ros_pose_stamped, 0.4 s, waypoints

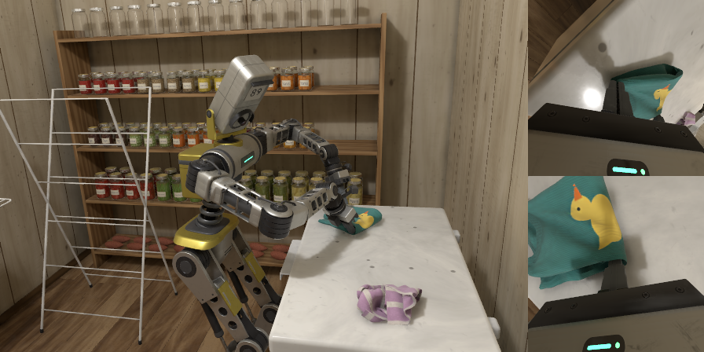R 462 65 868, 31 49 -82, 85 -53 0, 0. L 394 279 885, 36 -26 -90, 67 -60 44, 2. Base. Camera 724 -1401 1535, -35 89 -30, 93 36 -4
right_pose: {position: {x: 0.4617, y: 0.0653, z: 0.8676}, orientation: {x: -0.834, y: -0.463, z: -0.265, w: 0.144}}
right_gripper: {position: 0.0000}
left_pose: {position: {x: 0.3940, y: 0.2791, z: 0.8846}, orientation: {x: 0.888, y: 0.401, z: 0.111, w: 0.198}}
left_gripper: {position: 0.0019}
base: {forward: 0.0000, left: 0.0000, turn_left: 0.000}

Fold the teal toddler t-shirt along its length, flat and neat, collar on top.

right_pose: {position: {x: 0.4619, y: 0.0649, z: 0.8656}, orientation: {x: -0.832, y: -0.465, z: -0.264, w: 0.145}}
left_pose: {position: {x: 0.3925, y: 0.2828, z: 0.8789}, orientation: {x: 0.889, y: 0.401, z: 0.107, w: 0.194}}
left_gripper: {position: 0.0157}
base: {forward: 0.0000, left: 0.0001, turn_left: 0.000}
